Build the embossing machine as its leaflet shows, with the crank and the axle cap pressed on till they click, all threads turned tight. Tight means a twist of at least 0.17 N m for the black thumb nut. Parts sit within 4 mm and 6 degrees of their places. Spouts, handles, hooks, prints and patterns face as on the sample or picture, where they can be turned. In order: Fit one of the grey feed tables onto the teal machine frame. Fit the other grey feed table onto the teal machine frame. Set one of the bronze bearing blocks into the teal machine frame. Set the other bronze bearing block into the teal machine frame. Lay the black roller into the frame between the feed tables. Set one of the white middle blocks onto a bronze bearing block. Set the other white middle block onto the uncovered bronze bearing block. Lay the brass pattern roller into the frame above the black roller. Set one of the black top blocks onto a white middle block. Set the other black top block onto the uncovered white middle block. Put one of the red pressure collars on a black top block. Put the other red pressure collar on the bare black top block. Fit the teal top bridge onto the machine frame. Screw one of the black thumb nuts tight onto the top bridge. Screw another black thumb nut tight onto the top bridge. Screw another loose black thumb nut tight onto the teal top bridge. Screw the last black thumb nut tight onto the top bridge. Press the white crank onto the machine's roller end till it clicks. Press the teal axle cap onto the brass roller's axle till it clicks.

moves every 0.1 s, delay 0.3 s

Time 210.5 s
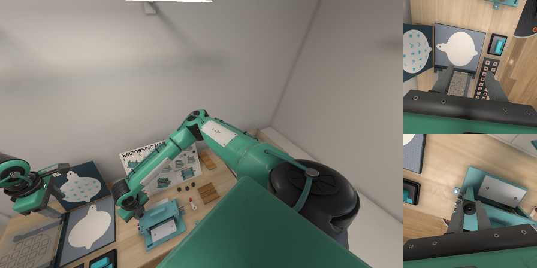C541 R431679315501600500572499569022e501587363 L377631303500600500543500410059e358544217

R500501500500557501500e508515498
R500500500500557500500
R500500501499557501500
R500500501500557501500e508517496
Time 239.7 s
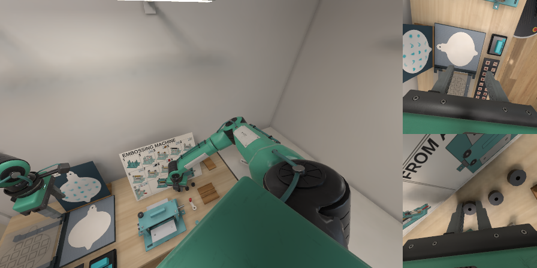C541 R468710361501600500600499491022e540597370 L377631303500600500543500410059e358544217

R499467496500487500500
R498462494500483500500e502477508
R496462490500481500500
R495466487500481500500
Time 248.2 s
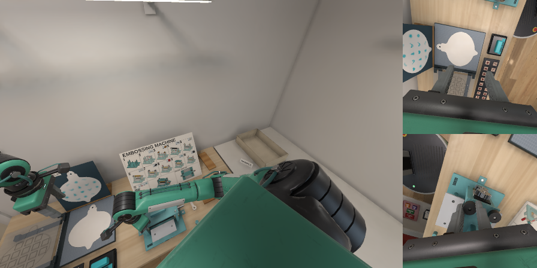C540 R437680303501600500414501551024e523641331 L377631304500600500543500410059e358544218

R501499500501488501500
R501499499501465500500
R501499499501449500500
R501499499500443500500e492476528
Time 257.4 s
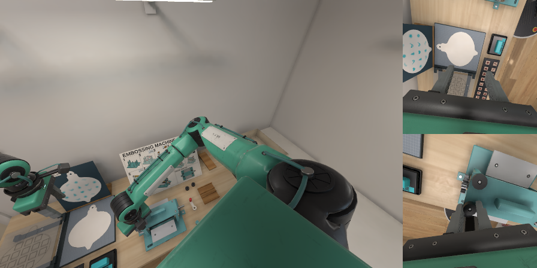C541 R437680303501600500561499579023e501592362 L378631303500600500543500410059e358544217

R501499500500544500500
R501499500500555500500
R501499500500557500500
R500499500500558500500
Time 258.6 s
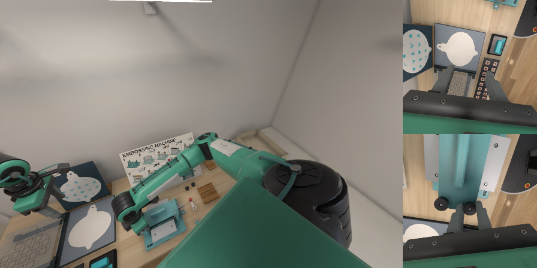C541 R437680303501600500556500417023e512612356 L377631303500600500543500410059e358544218

R498498502500558501500e509519488
R498498503500558501500
R498497503500557501500
R498497503500558501500
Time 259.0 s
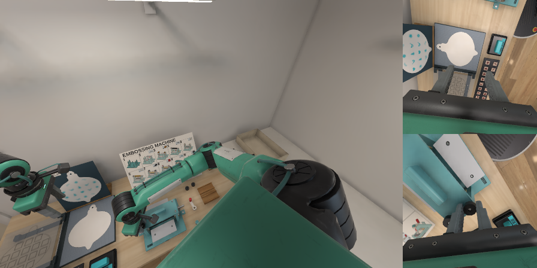C541 R437680303502600500476500403023e516621351 L377631303500600500543500410059e358544218

R498497504500557501500e507520483
R498497504501558501500e507519482
R498497504501558501500e506520479
R498497504501558501500e506521476
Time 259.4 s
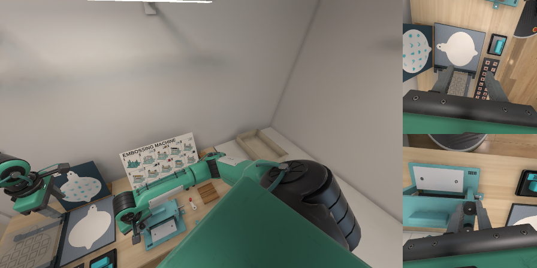C540 R438681303502600499412501453023e520630344 L377631303500600500543500410059e358544218

R498497505501554501500e505519476
R498497505501534501500e502511485
R499497505501514501500
hold
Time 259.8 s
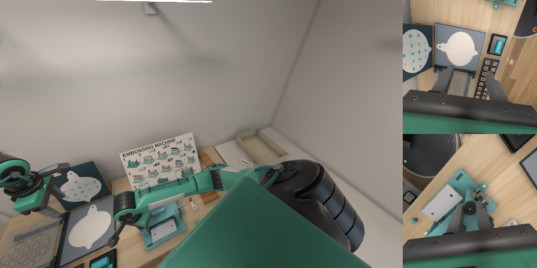C540 R437681303502600499409502541023e523639334 L377631304500600500543500410059e358544218

hold
R499497505501499501510
hold
hold
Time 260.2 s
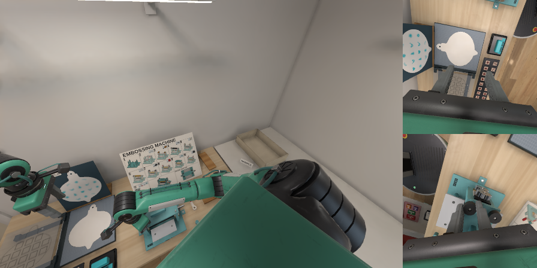C540 R437681303501600499415502552023e524641332 L377631304500600500543500410059e358544218

hold
R500499499501496500500
R500499498501477500500
R500499498500456500500
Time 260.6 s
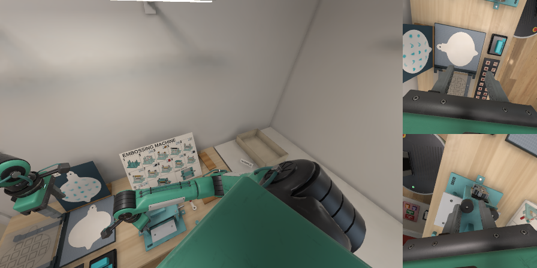C541 R437680304501600500415501552033e524640332 L377631303500600500543500410059e358544218

R501499499500445500500e493477527
R502499500500444500500
R502499499500444500500
R501499499500444500500
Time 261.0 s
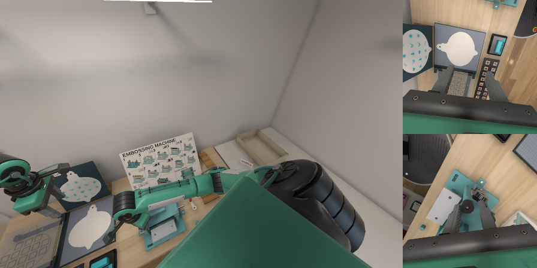C541 R437680303501600500400501503033e521635339 L377631303500600500543500410059e358544218

R501499499500443500500e489476520
R501499499501444500500
R501499499501444500500
R502499499500444499500
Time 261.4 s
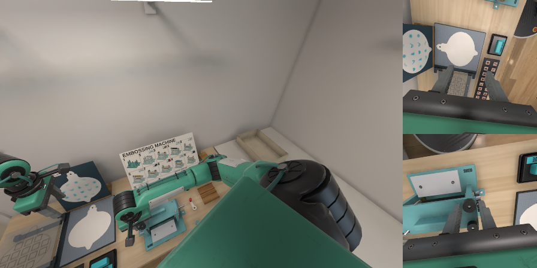C541 R437680303501600500423500436033e518625348 L377631303500600500543500410059e358544217

R502499499500444499500
R501500499500444500500e489477513
R501500499500444500500
R501499500500444500500
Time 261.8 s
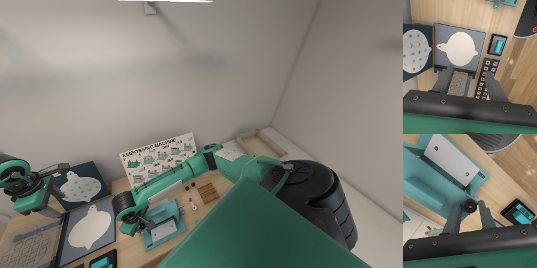C541 R437680303501600500494500400033e514616354 L377631303500600500543500410059e358544217

R502499499500444500500
R501499499500443500500
R501499499500444500500e488478507
R501499500501445500500
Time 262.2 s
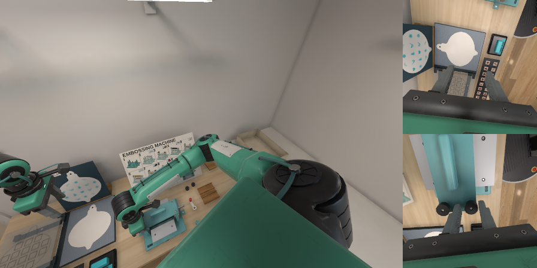C541 R437680303501600500576499435033e509607358 L378631303500600500543500410059e358544217

R502499500501444500500
R502499499500444500500
R501499499500444500500
R501499499500444500500
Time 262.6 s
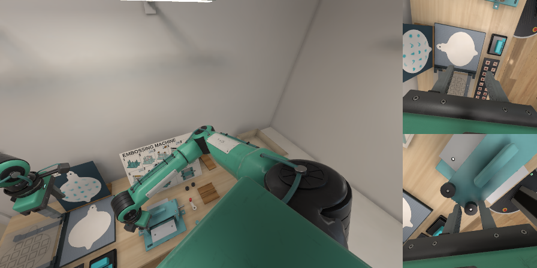C541 R437680303501600500599499511033e505598361 L378631303500600500543500410059e358544217

R501499499500444500500
R501499499500443500500e488479502
R502499499500444500500
R501499500500444500500
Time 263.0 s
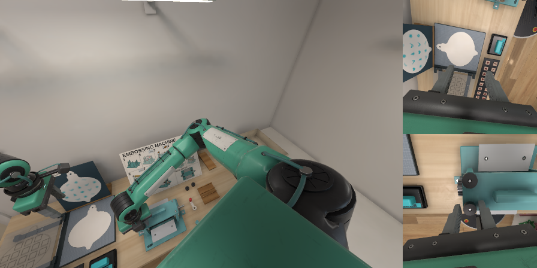C541 R437680303501600500568499573033e500591362 L378631303500600500543500410059e358544217

R502500500500445500500
R501500500500448500500
R502499499500467500500
R501499499500487500500
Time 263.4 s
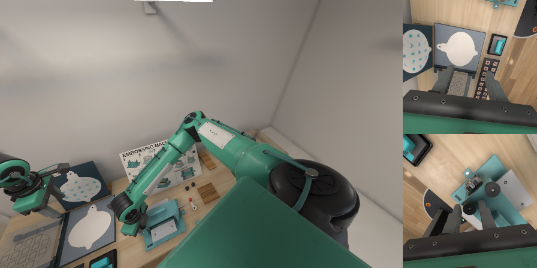C541 R437680303501600500483500598033e496583362 L378631303500600500543500410059e358543217

hold
R501499500500500500467
hold
hold
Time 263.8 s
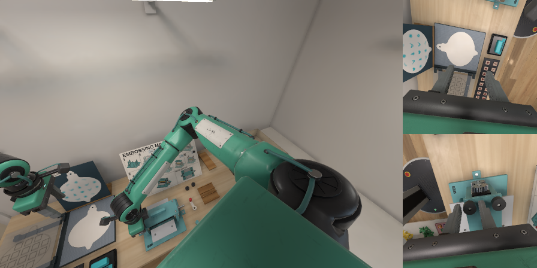C541 R437680303501600500454500589033e494581361 L378631303500600500543500410059e358543217

hold
hold
hold
R501499500500508500500
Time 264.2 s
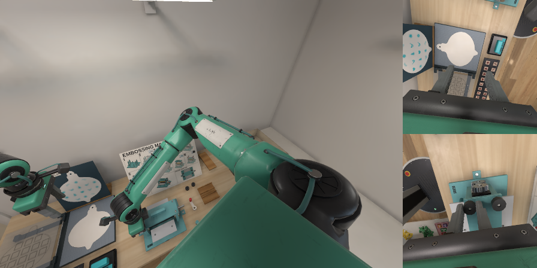C541 R437680303501600500454500589023e494581362 L378630303500600500543500410059e358543217

R501499500500517500500
R501499500500527500500
R500499500500534500500e505509500
R500499500500544500500
R500498500500551501500
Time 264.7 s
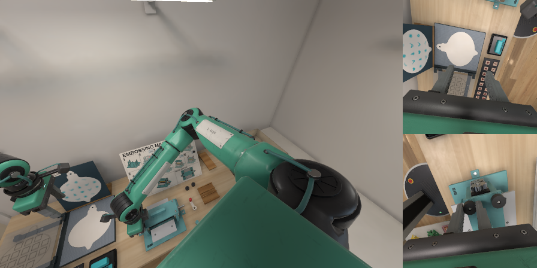C541 R437680303501600500475500597023e495583362 L378630303500600500543500410059e358543217

R500498501500556501500
R500498501500556500500e510517499
R500498501500556500500
R500498501500556500500
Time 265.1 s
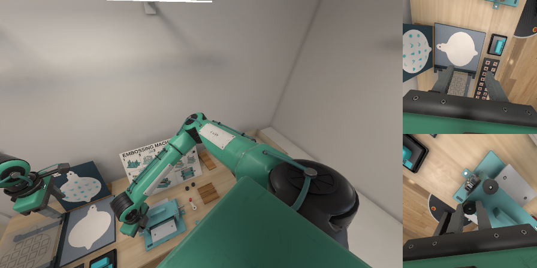C541 R437680303501600500553500584023e499590362 L378631303500600500543500410059e358544217

R500498501500556501500e510517497
R500498501500556501500
R500498501500556500500
R500497502500556500500
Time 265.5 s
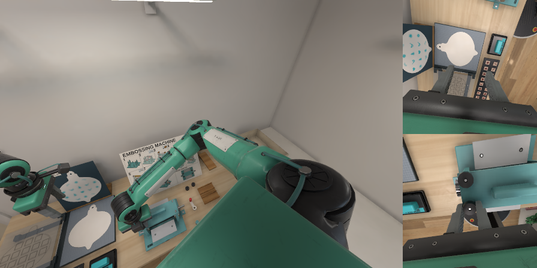C541 R437681303501600500598499519022e504597361 L378631303500600500543500410059e358544217

R500497502500556500500e509518495
R500497502500557500500
R500497502500557500500
R500497502500556500500
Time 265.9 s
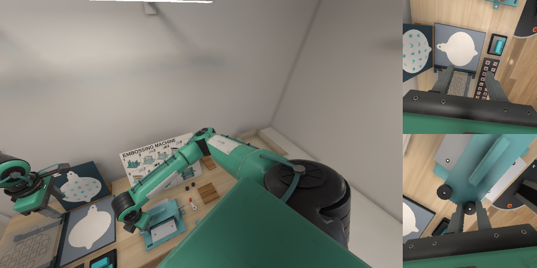C541 R437680303501600500581499441022e508605359 L377631303500600500543500410059e358543218

R500497502500556500500e508517491
R499497502500556500500
R499497502500556500500
R499496502500556501500
